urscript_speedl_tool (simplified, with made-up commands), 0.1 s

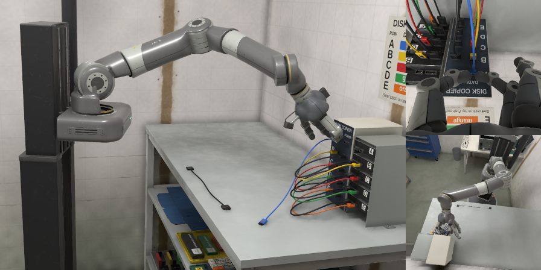R 420 393 1517, 63 75 20, -29 -2 96, 7, tips 0 -17 159, 30 96 176, 0 14 161, -30 101 174. Base. Camera 613, 1 26 97, 100 -5 0

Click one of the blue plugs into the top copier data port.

speedl(in_tool([0.000, 0.000, 0.000, 0.00, 0.00, 0.00]), a=5)
rq_move(245)
set_thumb([0.000, -0.035, 0.015])
set_index([0.000, 0.000, 0.000])
set_middle([0.000, 0.045, 0.020])
set_ring([0.000, -0.010, 0.010])
set_base([0.000, 0.000, 0.00])
